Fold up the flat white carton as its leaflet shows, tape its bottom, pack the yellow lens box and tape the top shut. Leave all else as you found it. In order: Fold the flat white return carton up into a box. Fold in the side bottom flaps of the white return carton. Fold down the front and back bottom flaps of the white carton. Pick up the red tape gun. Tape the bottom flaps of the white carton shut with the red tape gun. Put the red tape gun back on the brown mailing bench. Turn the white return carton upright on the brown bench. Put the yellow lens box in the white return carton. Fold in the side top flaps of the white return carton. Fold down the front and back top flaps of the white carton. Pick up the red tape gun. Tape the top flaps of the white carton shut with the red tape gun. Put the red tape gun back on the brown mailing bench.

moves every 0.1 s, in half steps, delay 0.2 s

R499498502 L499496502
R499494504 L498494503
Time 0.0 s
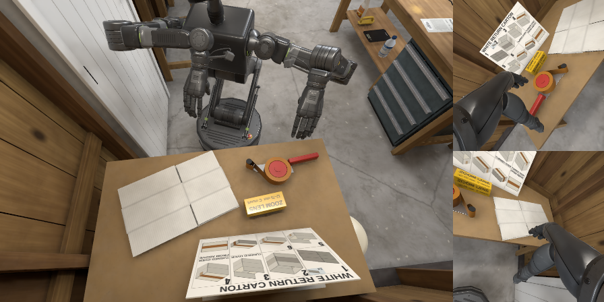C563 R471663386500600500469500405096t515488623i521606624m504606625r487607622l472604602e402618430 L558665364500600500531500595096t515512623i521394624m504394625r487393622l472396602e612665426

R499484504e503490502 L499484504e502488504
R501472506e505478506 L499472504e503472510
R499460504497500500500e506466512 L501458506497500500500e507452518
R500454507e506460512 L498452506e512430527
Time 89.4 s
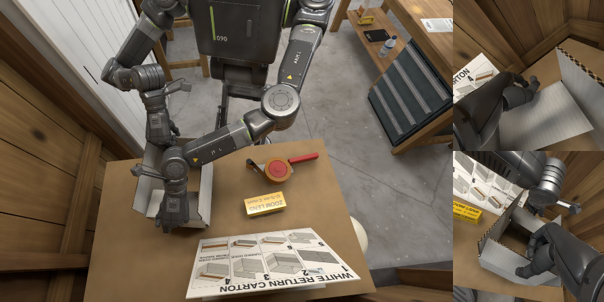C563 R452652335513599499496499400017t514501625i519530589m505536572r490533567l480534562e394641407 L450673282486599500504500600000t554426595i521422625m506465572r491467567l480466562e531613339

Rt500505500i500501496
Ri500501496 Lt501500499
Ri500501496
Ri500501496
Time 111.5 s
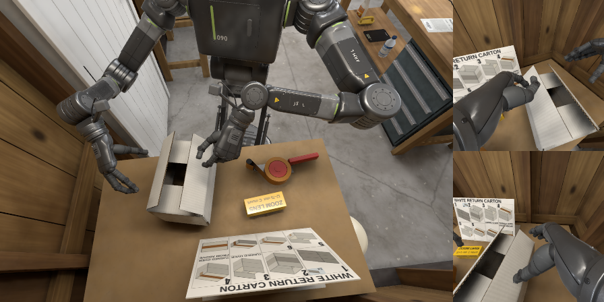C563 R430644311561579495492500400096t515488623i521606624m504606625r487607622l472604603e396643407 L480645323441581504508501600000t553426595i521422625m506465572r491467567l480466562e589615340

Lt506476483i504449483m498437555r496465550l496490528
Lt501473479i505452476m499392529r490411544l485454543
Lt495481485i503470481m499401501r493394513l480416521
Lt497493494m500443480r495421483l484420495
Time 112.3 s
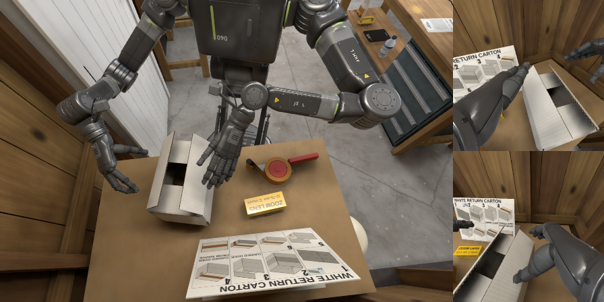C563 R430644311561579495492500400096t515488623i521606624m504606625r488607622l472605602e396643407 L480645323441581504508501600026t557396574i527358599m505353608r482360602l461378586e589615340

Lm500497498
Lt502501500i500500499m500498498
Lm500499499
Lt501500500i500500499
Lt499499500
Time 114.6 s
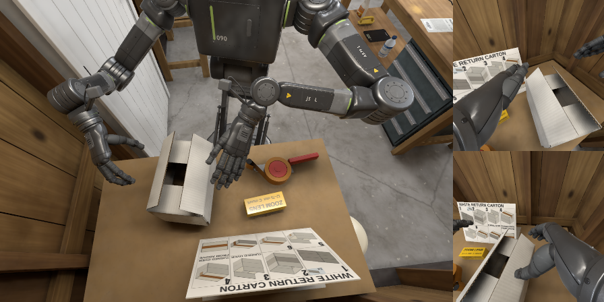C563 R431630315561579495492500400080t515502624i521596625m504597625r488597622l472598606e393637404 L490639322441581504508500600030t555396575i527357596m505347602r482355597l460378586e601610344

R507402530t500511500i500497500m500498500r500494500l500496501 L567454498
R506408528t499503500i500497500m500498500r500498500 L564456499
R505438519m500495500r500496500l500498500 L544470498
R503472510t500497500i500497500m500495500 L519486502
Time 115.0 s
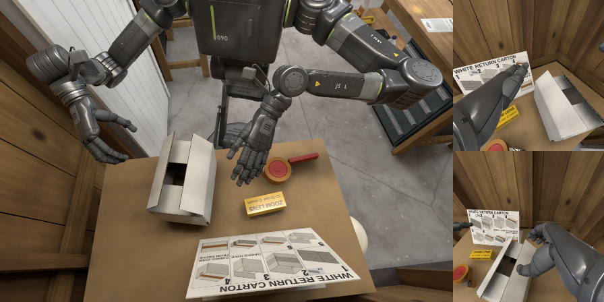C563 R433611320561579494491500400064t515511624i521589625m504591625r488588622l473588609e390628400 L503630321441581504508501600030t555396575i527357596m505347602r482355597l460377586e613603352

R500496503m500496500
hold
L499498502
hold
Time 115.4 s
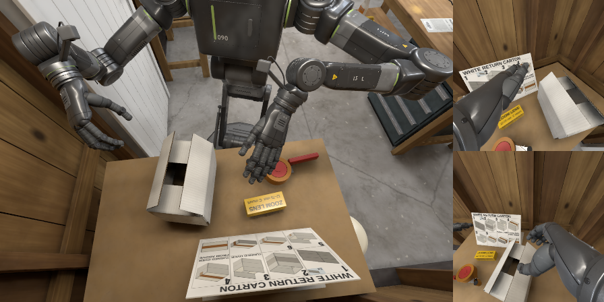C563 R433606321561579495492500400060t515510624i521585625m504585625r488585622l473587609e390627399 L507627321441581504508500600030t555396575i527357596m505347602r482355597l460377585e615602353

hold
B500500504
B500500512
B500500522
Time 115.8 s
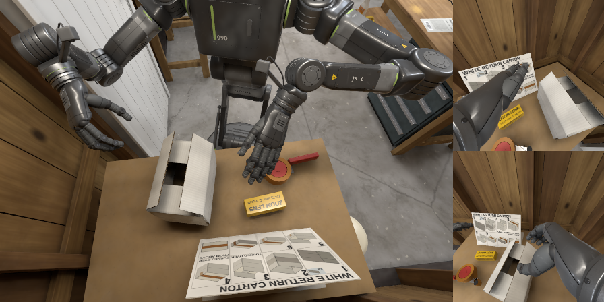C563 R433606321561579495492500400060t515510624i521585625m504585625r488585622l473587609e390627399 L507627321441581504508500600030t555396575i527357596m505347602r482355597l460377585e616602354

B501501530
B501501538
B501501546
B501501555
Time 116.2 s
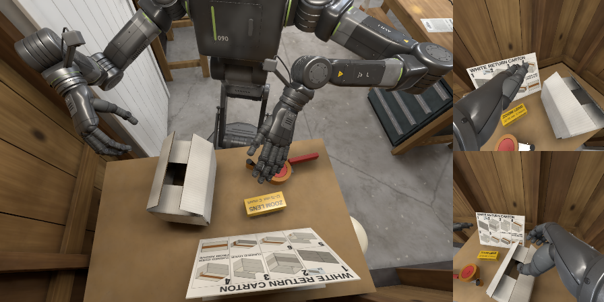C563 R443606315562579500500500400060t515510624i521585625m504585625r488585622l473587609e393627389 L516627321441581499499500600030t555396575i527357596m505347602r482355597l460377585e622602362

B501501561
B501501567
B501501572
B502501577
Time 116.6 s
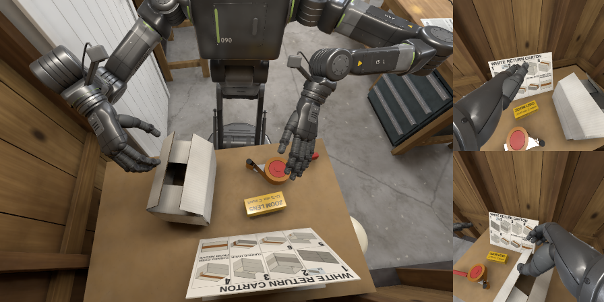C563 R461606307561579509515500401060t515510624i521585625m504585625r488585622l473587609e402627370 L533627323442581491485500599030t555396575i527357596m505347602r482355597l460377585e632602383

B502501579
B501502583
B501502585
B502502585
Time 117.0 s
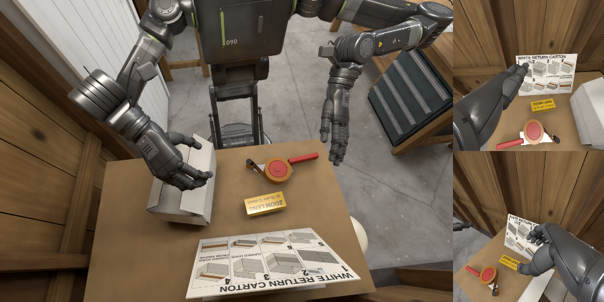C563 R490606298557579522537500407060t515510624i521585625m504585625r488585622l473587609e420627346 L556627331446581478463500593030t555396575i527357596m505347602r482355597l460377585e640602412

B502501586
B501502585
B501502581
B501501578
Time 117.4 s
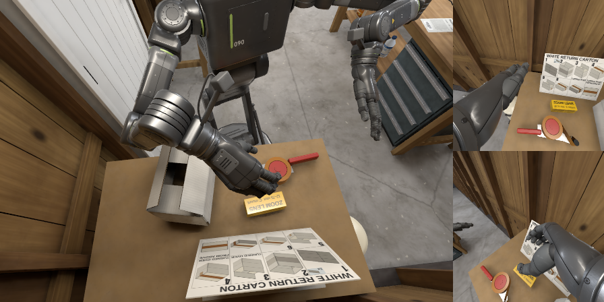C563 R524606298550579536559500419060t515510624i521585625m504585625r488585622l473587609e444627327 L580627346453581465441500581030t555396575i527357596m505347602r482355597l460377585e641602445

B501501575
B501501569
B502501565
B501501558
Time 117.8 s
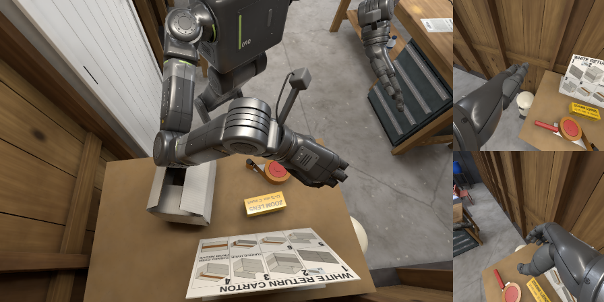C563 R554606305540579546575500434060t515510624i521585625m504585625r488585622l473587609e469627315 L598627364462581455424500565030t555396575i527357596m505347602r482355597l460377585e635602473

B501501551
B501501543
B501501535
B500501526
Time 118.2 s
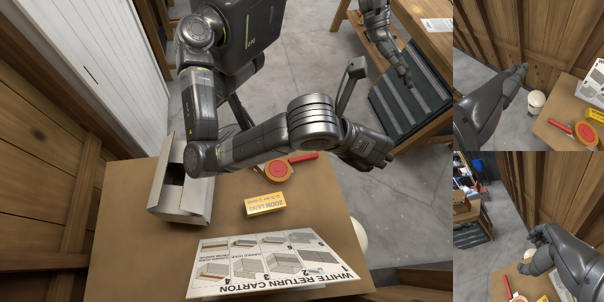C563 R574606313532579552585500448060t515510624i521585625m504585625r488585622l473587609e487627310 L608627379470581450415500552030t555396575i527357596m505347602r482355597l460377585e627602492

B500500518
B500500509
hold
hold
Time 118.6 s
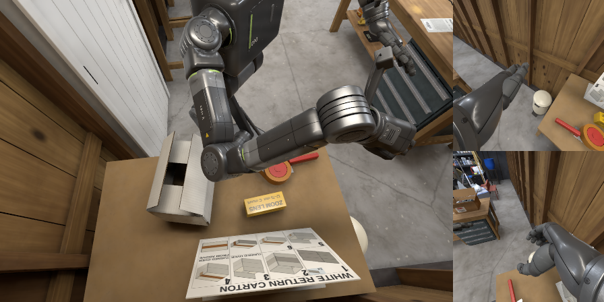C563 R583606318529579554589500454060t515510624i521585625m504585625r488585622l473587609e494627309 L611627386473581448411500546030t555396575i527357596m505347602r482355597l460377585e624602499

hold
hold
R510522513502508514500
R520548523502514527500
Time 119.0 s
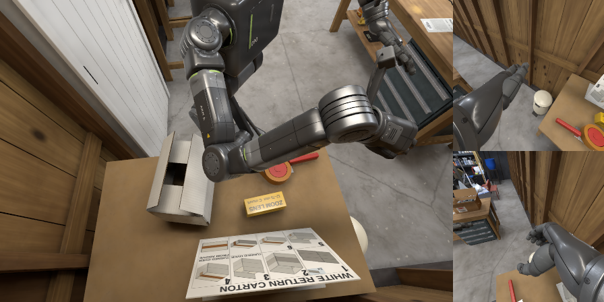C563 R583606318529579554589500454060t515510624i521585625m504585625r488585622l473587609e494627309 L611627386473581448411500546030t555396575i527357596m505347602r482355597l460377585e624602499

R527568534502520534500
R526572532502520534500
R522576534500522533500
R516580532498522532500
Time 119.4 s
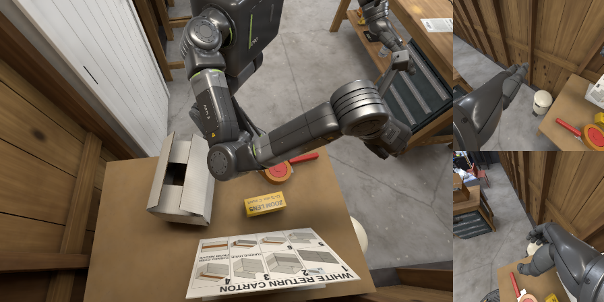C563 R587618323518583553581518444060t515510624i521585625m504585625r488585622l473587609e499627310 L611627386473581448411500546030t555396575i527357596m505347602r482355597l460377585e624602498

R509586535494524531500
R503592535491524531500
R499598537490524530500
R495598536486524527500e512518514
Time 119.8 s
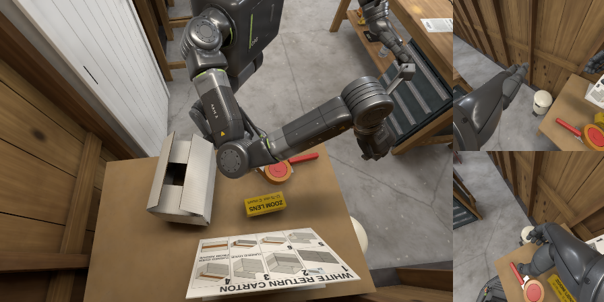C563 R589635330508587549565532432060t515510624i521585625m504585625r488585622l473587609e504630313 L611627386473581448411500546030t555396575i527357596m505347602r482355597l460377585e624602499

R490600535483526525500e505512509
R484602533480526523500e507518513
R479606534478524519500e507532520
R475606536475522516500
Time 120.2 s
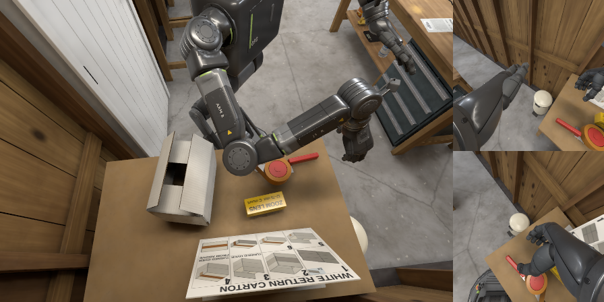C563 R588656336500592539546534418060t515510624i521585625m504585625r488585622l473587609e506634316 L611627386473581448411500546030t555396575i527357596m505347602r482355597l460377585e624602499

R473604535473520512500
R469604534471520508500
R467604533472518504500
R466604532470516500500
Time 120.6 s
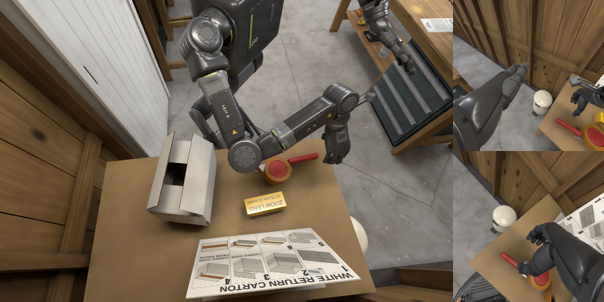C563 R582680343496598520529520406060t515510624i521585625m504585625r488585622l473587609e507642322 L612627387473581448411500546030t555396575i527357596m505347602r482355597l460377585e624602499

R464606530471512495500e484544533
R465598529473508492500e482538529
R477564517484504495500
hold
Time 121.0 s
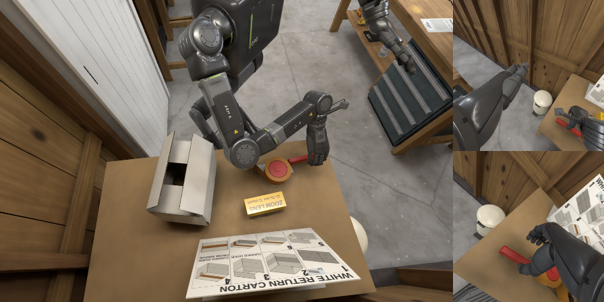C563 R577698347499600503523503403060t515510624i521585625m504584625r488585622l473587609e504651328 L612627387473581448411500546030t555396575i527357596m505347602r482355597l460377585e624602498

hold
R497498500500500500500
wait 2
R497538500t500505500i500495500m500495500r500495500l500496500
R497574500500502500500
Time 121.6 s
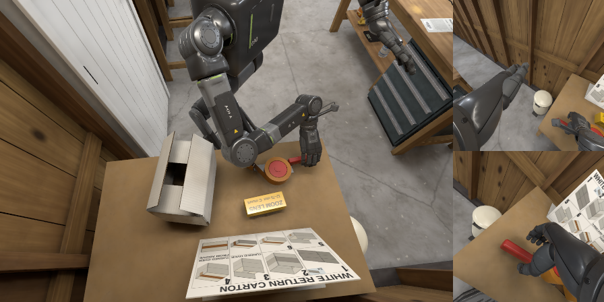C563 R575701348500600500522500402060t515510624i521585625m504584625r488585622l473587609e504653329 L612627387473581448411500546030t555396575i527357596m505347602r482355597l460377585e624602498

R496576502i500495500m500495500r500495500l500496500
R497546500t500504500m500499500l500498500
R498518499t501513498i500493499m500497499
Rt500502500i500498500m500499500
